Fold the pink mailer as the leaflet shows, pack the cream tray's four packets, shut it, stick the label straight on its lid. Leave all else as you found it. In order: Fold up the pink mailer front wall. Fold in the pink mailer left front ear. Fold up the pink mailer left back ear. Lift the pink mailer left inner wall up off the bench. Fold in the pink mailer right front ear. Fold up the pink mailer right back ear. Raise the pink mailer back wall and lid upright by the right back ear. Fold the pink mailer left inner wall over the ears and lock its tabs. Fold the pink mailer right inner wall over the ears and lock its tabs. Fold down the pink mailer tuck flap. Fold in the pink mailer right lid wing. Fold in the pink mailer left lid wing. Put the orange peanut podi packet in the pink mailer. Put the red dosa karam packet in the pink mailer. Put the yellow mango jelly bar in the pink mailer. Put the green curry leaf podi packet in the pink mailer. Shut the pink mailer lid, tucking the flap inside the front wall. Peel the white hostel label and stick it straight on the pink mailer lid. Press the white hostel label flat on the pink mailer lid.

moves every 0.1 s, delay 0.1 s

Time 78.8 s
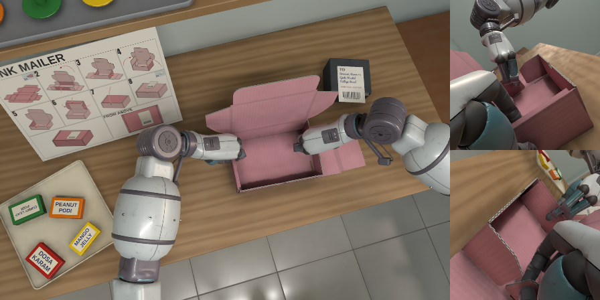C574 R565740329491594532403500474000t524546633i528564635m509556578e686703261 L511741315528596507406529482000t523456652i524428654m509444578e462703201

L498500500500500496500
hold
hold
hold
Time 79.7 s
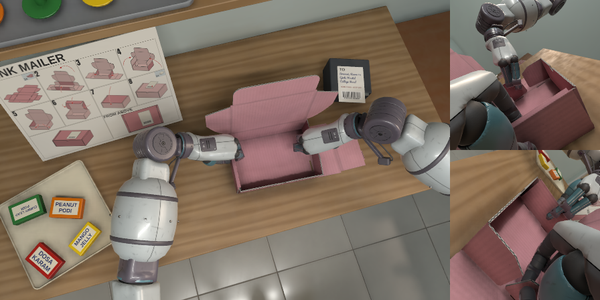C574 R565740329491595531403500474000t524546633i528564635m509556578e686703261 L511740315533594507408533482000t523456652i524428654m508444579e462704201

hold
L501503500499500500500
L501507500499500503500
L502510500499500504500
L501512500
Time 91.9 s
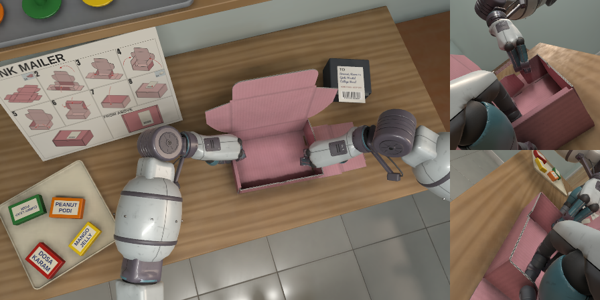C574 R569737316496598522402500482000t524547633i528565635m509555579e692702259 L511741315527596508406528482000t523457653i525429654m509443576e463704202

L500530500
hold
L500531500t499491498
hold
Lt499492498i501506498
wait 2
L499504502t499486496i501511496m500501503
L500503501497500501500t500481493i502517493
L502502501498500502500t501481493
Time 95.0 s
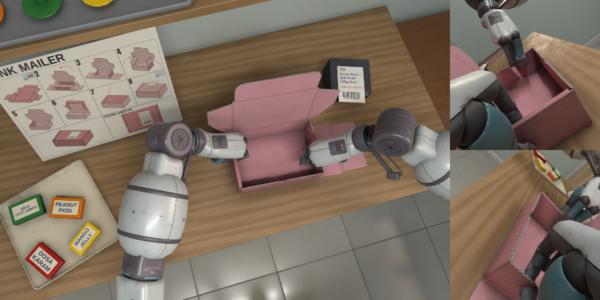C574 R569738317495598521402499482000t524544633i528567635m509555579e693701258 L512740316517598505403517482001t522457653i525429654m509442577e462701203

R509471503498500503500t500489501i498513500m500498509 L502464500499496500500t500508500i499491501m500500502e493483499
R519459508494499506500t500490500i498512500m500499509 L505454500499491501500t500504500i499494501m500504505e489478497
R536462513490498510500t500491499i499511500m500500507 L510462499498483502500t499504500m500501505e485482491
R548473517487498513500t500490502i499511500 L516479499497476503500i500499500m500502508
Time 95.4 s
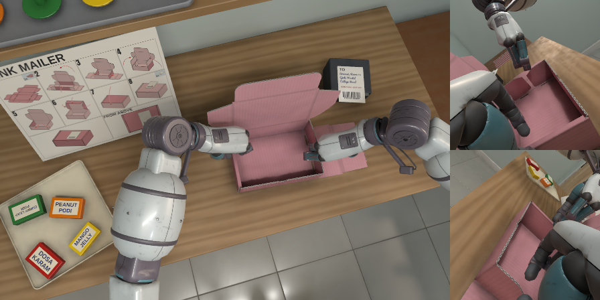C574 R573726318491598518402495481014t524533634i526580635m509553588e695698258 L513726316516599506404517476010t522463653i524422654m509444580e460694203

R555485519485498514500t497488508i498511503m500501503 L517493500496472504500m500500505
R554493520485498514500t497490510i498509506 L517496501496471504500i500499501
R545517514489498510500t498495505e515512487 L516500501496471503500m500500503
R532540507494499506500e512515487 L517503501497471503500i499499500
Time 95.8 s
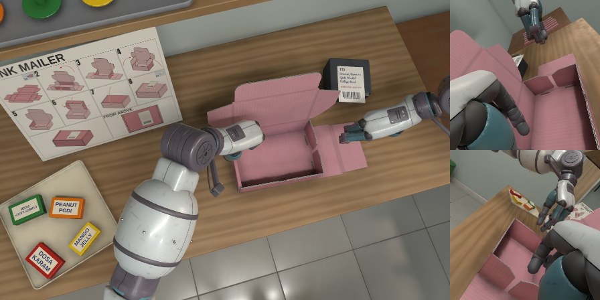C574 R594717324471596499406472481034t522520640i524594639m509554593e704700253 L519720316507600504420508441011t521464653i524420655m509446587e454690198

R519551502497499502500t501501498e507518488 L516512500497472504500t500500501m500500503
R511549500t500501498e503518490 L515522500497474504500m500500503
R505541499t501501498e500515494 L510539501498484502500
R501530500t501500499e499510496 L503550501m500500503
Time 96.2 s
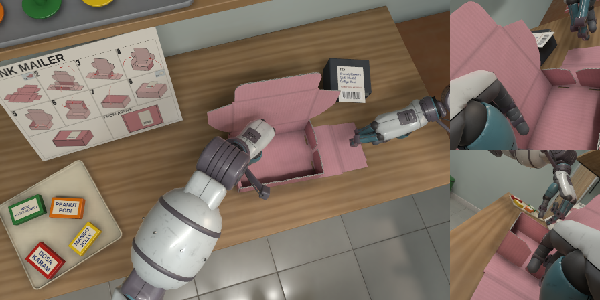C574 R603735326466594493408465482036t522519641i523596641m509555593e708707248 L525724316500600500450501413011t521464653i523420655m509446590e453687197

R498520500t501500500 L499549500500499500500
R497513499 L499538500
L500526499e501509497
R499503499 L500517500
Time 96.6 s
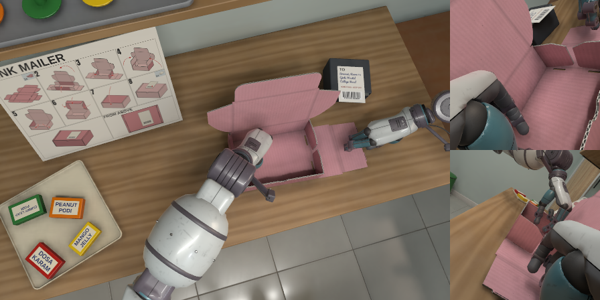C574 R603744326466594493408466482035t523520639i523596641m509555593e707710247 L526743316500600500455500411011t521464654i523419655m509446593e454695196

L500511501
L500510500
Rt501498501
hold
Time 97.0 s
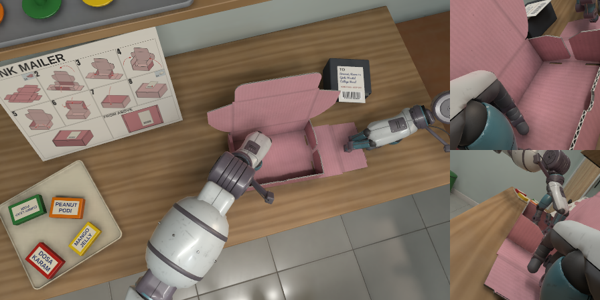C574 R603744325467594494408466482035t522521639i523596641m509555593e707710247 L526746316500600500455500411011t521464653i523419655m509446593e455696196

Li500501500
hold
L500511500
R493504500499501500500t502498501 L500512500t501501499
R487504499 L500513500
R486504499500501501500
R491504500t501498501 Lt501500500
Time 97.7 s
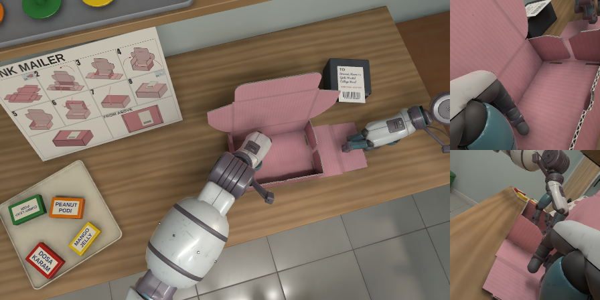C574 R601744325467594494407466482036t523520640i523596641m509555593e706710247 L526746316500600501455500411012t521465653i523420654m509446593e455696196

R496504500 Lt501495499i501504499m500500498
R496503500 Lt502489498i502510497m500501496
R497496500 Lt502483497i502515496
R496487501499500500500t500501500 Lt502483496i502513496m500500496
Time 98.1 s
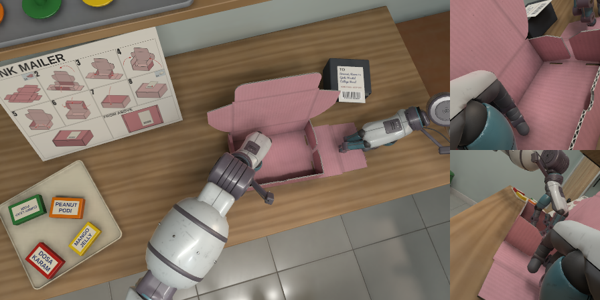C574 R599744325467594495407466483037t524518640i523596641m509555593e706711247 L526747316500600501455501411010t521465652i524423654m509446591e454697196

R493477501500500499500 L500512502t502486497i501506499m500500496
R488470500500500496500t500503499e497484509 Lt501507502i498486504m500500503
R481467498501500493500t499504499e493478514 Lt500512504m500500503
R474467496502500490500 Lt500515504i497486503
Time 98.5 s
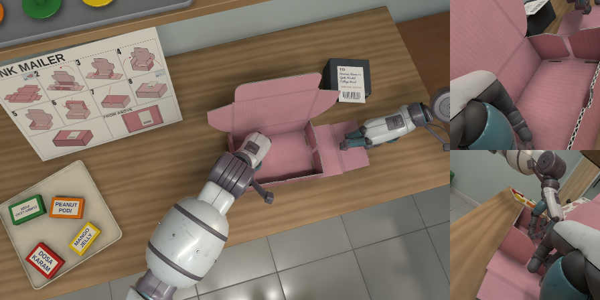C574 R597735325469595495407469483038t524517641i523596641m509555593e705707249 L526747316500600500455499411000t521454650i525433651m509446588e455697196

R466468495502498488500 Lt501516504i498487503m500499502
R460469493502495487500t499503498 Lt501516504i498488503m499499502
R454472490503491486500t498503498 Lt501516503i498489502
R450476489504488486500e450472527 Lt500515503i498491502m500500501
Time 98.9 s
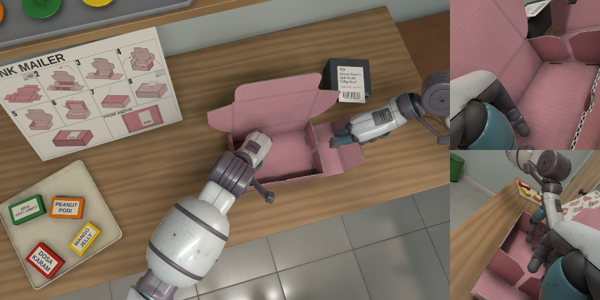C574 R586722322486599497403485479036t524519640i523596641m509555593e696697258 L527747316500600500455500411006t521460653i524422654m509446592e455697196

R447484488504487487500 Lt500514502
R447492488504488489500
R458505490503491493500t499500500
R473514493501494498500
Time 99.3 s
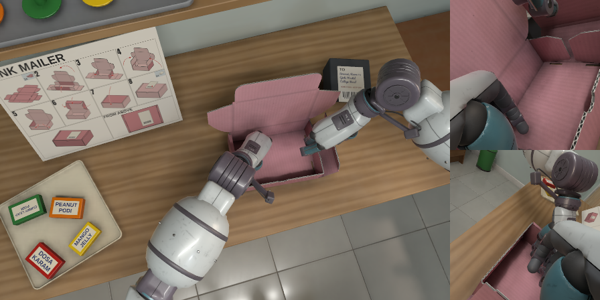C574 R566715317504600502407505462034t523521639i523596641m509555593e674688268 L527746316500600500455500411015t522466654i523417655m509446593e455697196

R486517497499496501500t500499501 Lt500508501i499497501
R495513500499498502500 Li500498500
R516504507499504503500e520503495 Lt500505500
R539499513498510505500e542503490 Lt500503500i500499500
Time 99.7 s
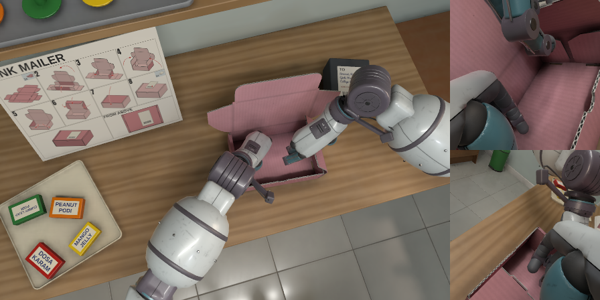C574 R558719314506600502410506457036t522520640i523596641m509555593e667690269 L527746316500600500455500411018t521470654i523417656m509446593e455697196

R559505519498515506500e559508482 Lt500502500
R565515519497517507500e562513477 Lt500501501
R554509516497514507500e552509478 Lt500500501i500501500
R541495512498508507500 Lt500498501i500501500
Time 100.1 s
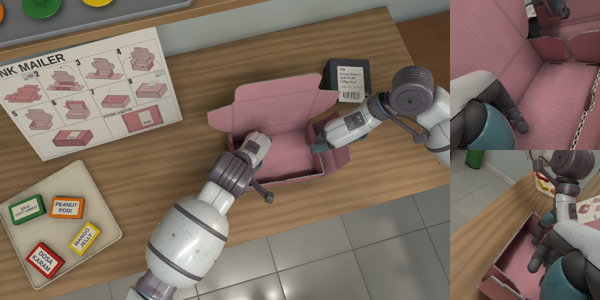C574 R579721320498600500403498475035t522520640i523596641m509555593e688693263 L527746316500600500455500411019t521470654i523417655m509446593e455697196

R538480516498503508500t501500500 Lt500497500i500502500
R540475521498501509500 Lt500497500
R528483517498500507500 Lt500496499i500504499
R510495508
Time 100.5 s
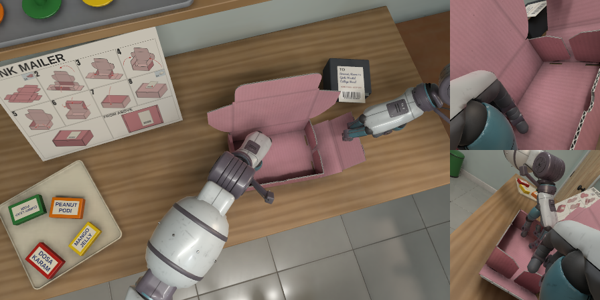C574 R597714326485599498403485482035t523520640i523596641m509555593e701693257 L526746316500600500455500411018t521469654i523416656m509446593e455696196

Lt500495499i500505499
Lt501493499
Li501505499
Lt501492499i501506499
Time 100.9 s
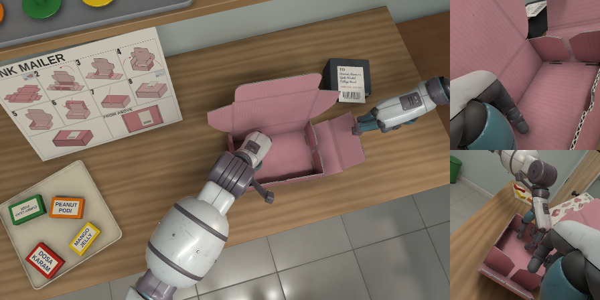C574 R599713328483598497403482482035t523520640i523596641m509555593e702693256 L526746316500600500455500411017t521469654i523417655m509446593e455696196

R499503503 Lt501491499
hold
Lt500491499
R500502503
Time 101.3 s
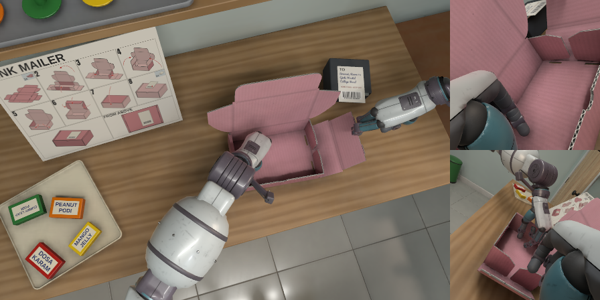C574 R599713328483598497403482482035t523520640i523596641m509555593e702693256 L526746315500600499455499411013t522467654i524422654m509446593e455696196

Lt500491498i499500500
Lt500491498
Rt500499501i500502502 Li499499500
Rt501493507i499509508 Lt500491498i499498500
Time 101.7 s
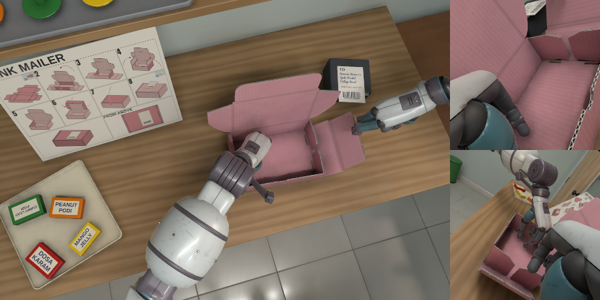C574 R600713328483598497403482482035t523520640i523596641m509555593e702693256 L526746315500600499455499411011t521465654i523423654m509446593e455696196

Rt500481512i498521512 Li499497501
Rt496474511i499527509 Li499496501
Rt498475505i500522503 Lt501497499i499495501
Rt501486500
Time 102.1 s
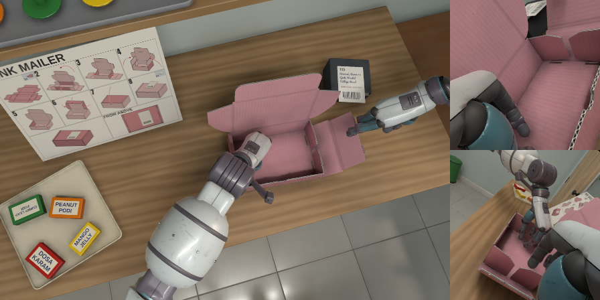C574 R600713328483598497403482482065t523502652i521619654m509555593e702693256 L526747316500600500455500411005t521460652i524424654m509446593e455697196

Rt501495499 Lt501500500i499493501
Rt500497499 Lt500502501i498492502
Lt500503501i498491502
Rt499498500 Lt500504502
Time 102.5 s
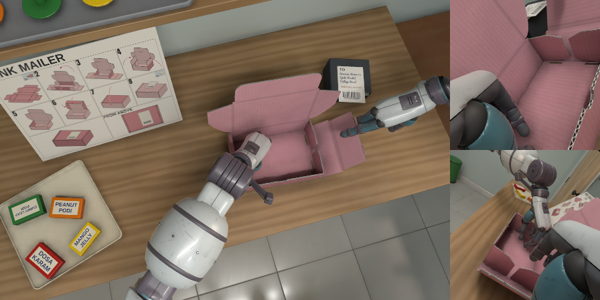C574 R600713328483598497403482482085t522487652i522630653m509555593e702693256 L526747316500600501455501411004t521459652i524423654m509446593e454697196

Lt500505502i498490503
Lt501506502i498489503
Rt500504501 Lt501507501
R507504503500501501500t500509501i500496501 Lt501508501i498488502
R520507505499501503500t500511501i499493502e514501492 Lt501509502i498487502
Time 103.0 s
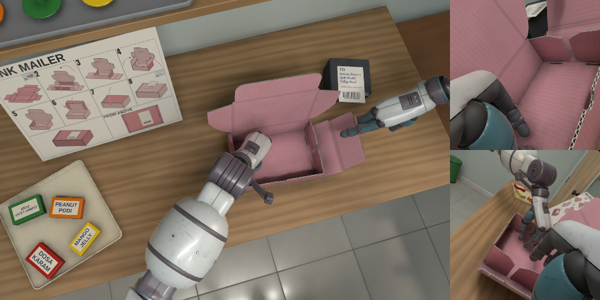C574 R600713328483598497403482482085t521487652i522630653m509555593e702693256 L526747316500600501455501411005t521459652i524423654m509446593e454697196

R532510507499500504500t500511501i500491502e519502489 Lt500509502
R537512508499500505500t500511500i500490501e520504487 Lt500509502i498486502
R530521507498500508500t500511500i500489500 Lt500509502
R516533505497500512500t500511500i500490500
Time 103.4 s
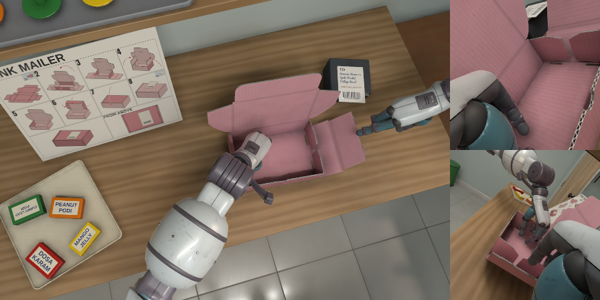C574 R611716330477597496404477483066t521501653i522619655m509555593e709694252 L526746316500600501455501411010t521462653i523419655m509446593e454697196

R500540502497500514500t500511500i500490500
R488535499497500514500t500511500i500490500 Lt501507501
R473518496497500512500t500510500i500490500e492521497 Li499494501
R459497494498500509500t500509500i500490500e487512503 Li499496501
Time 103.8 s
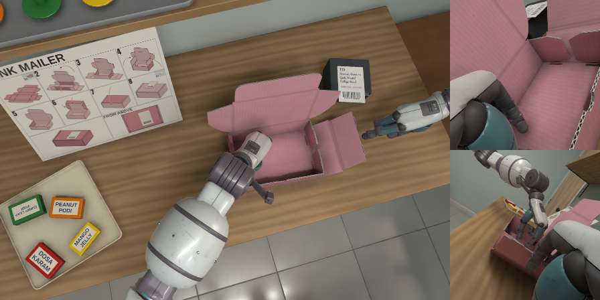C574 R613729330459591493410459484046t521514653i522606655m509555593e710705247 L527746316500600501454501411015t521465654i523415656m509446593e454697196

R457485494499500507500t500502500i500490500e486506506 Li499497500
R466487495499500506500t500501500i500495500 Lt501503501i499498500
R471492496499500505500t500502500i500496500 Li499499500
R469493496499500505500i500497499m500500499 Lt501503501i499501500
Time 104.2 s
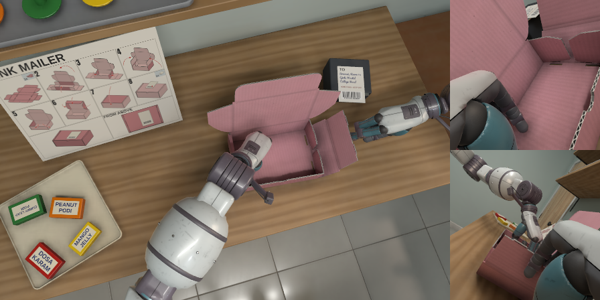C574 R597725327449586491416448485033t521521653i522594655m509555593e705709248 L527746316501600501454501411016t521466653i522414656m509446593e455697196

R466496496499500505500t501507499i501491499m500500497 Li500502500
R466500496499500505500t500501500i500500499m499500500e486508504 Lt502502500
R470504496499501504500i500503500m500500501 Lt501501500i500503499
R474506496499501504500i499506501 Li500504499
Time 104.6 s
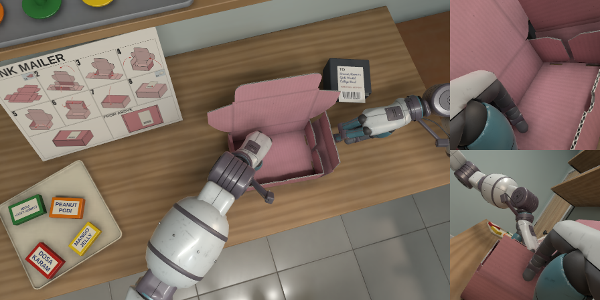C574 R583722325443582490420442485025t522526653i522587654m509555591e699713250 L527746316500600501455501411017t521467654i522415656m509446593e455697196

R477508497499500504500i499504501 Lt501500500i500505499
R479509498i499503501 Lt501499500
R481509499500500499500 Li501506499
R482509498501500495500i499503500 Lt502497500i501507499
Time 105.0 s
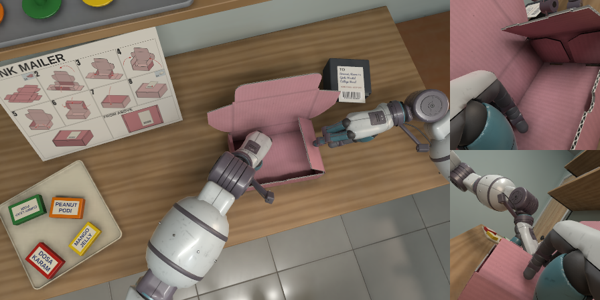C574 R573724323439579489423438486029t521524653i522591655m509555593e694717251 L527746316500600501455501411017t521468653i522415655m509446593e455697196

R483508498502500488500e494484511 Li501508499
R484506499504500481500e494472516 Lt502497500
R487505500504500479500e492468517 Lt502497500i501506499
R491506500504500480500 Lt502496500i501506499
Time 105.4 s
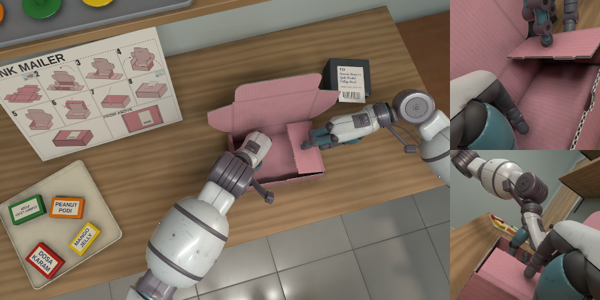C574 R567727322452587491414451484031t521524653i521594655m509555593e690711256 L527746316500600501455501411015t521467653i523418655m509446593e455697196

R495506501504500482500 Lt501496500
R497505502503500484500i500499500
R498506502502500487500
R497508502502500489500t500501500i500499500 Li500501500
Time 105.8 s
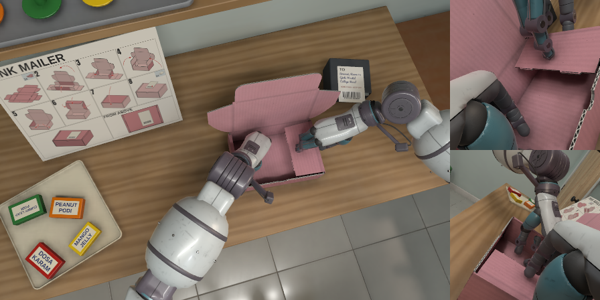C574 R565729321477597496404476483031t521524653i521595655m509555593e686701261 L526746316500600500455500411010t522465653i524423654m509446593e455696196

R498509502502500489500t500503500i500496500 Li499500500
R499508502503500487500t500502500i500498500 Li499499500
R500508502502500487500t500506499i501494499m500500499 Lt500497500
R501507502502500490500i501493499m500500496 Li499498500
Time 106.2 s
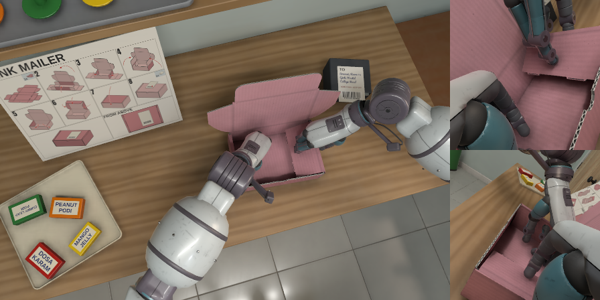C574 R565732322493600499402493482028t521526653i521593655m509555593e681696264 L526746316500600500455499411010t522465653i524423654m509446593e455696196

R503507503501500492500t500505499 Li499498500
R504505503501500493500m500500496 Li499498500
R504505503501500494500t500502500m500500496e497491503 Li499497501
R503505503501500494500i501494500
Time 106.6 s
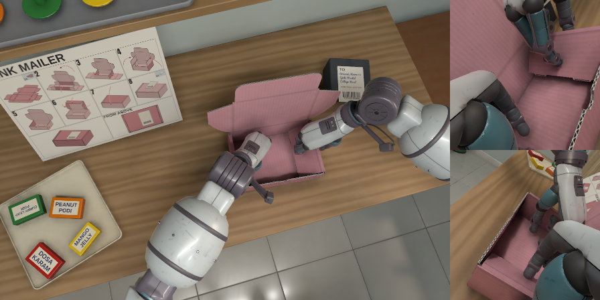C574 R567734322506600501402506482022t522531652i522591654m509555589e678693266 L526746315500600499455499411010t522464653i523422654m509446593e455696196

R504505503t500502500 Li499497501
R505505503499500502500 Li499496501
R505504503499500505500t500502500i501493499 Lt500499500
Rt500502500 Li499495500
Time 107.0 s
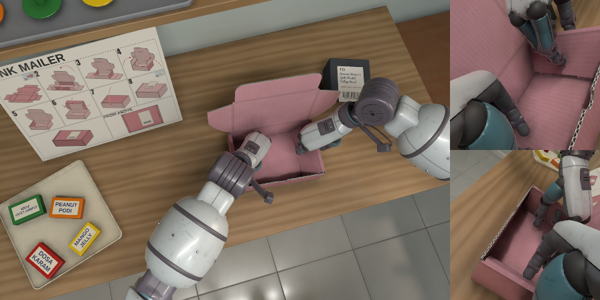C574 R568735322510600502402510482020t522532652i522590655m509555586e678692266 L526746315500600500455500411010t522464654i523422655m509446593e455696196

R501502502t500502500 Lt500499499
Rt500502500i501494499m500500501
Ri501494499 Li499496501
Ri501494499
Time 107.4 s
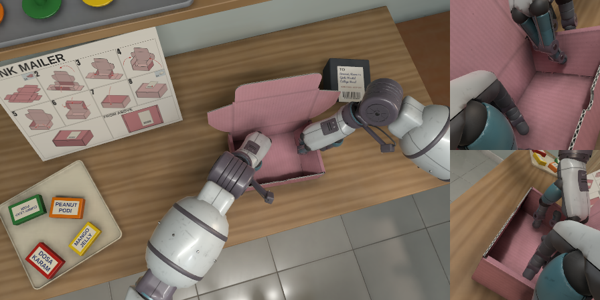C574 R569735322507600502402507482017t522535652i522588654m509555586e680693266 L526747316500600500455500411011t522464653i523420654m509446593e455696196

Rt500501500
Lt500498500
hold
Rt500501500i501494500
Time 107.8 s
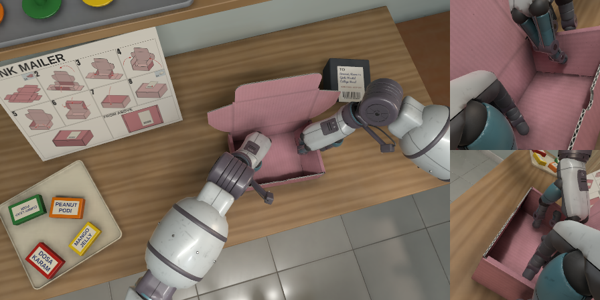C574 R569735322507600502402507482015t522536652i523587654m509555586e680693266 L526747316500600500455500411012t521465653i523420654m509446593e454697196

hold
Ri501494499 Li499495502
Rt500502500i501493499
hold
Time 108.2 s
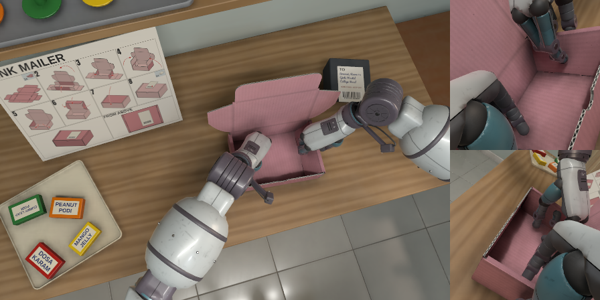C574 R569735322507600502402507482014t522536652i523586655m509555586e680693266 L526746316500600500455500411011t521465653i523421655m509446593e455697196

hold
Rt499502500i500493499
Li499493501
Ri501493499 Lt499497500
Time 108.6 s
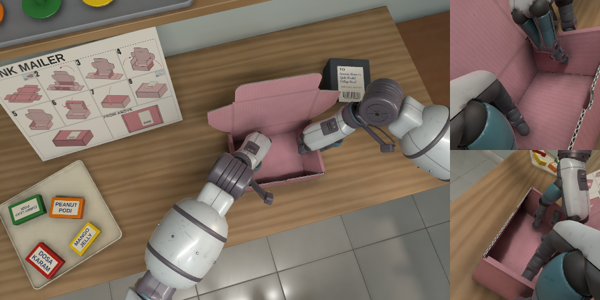C574 R569735322507600502402507482011t522539652i523584655m509555586e680693266 L526746316500600501455501411011t521465653i523421655m509446593e454697196

Rt500502500i501493499
hold
Ri501493499
Rt500502500i501493499 Li499493501
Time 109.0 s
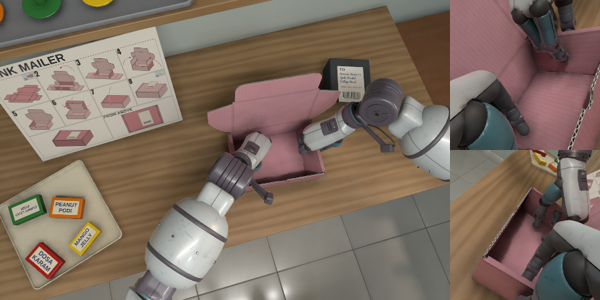C574 R569735322507600502402507482008t522541652i523583655m509555586e680693266 L526746315500600500455500411011t521464653i523420655m509446593e454697196

hold
Ri501493499
hold
hold
R500503502 Lt499499500
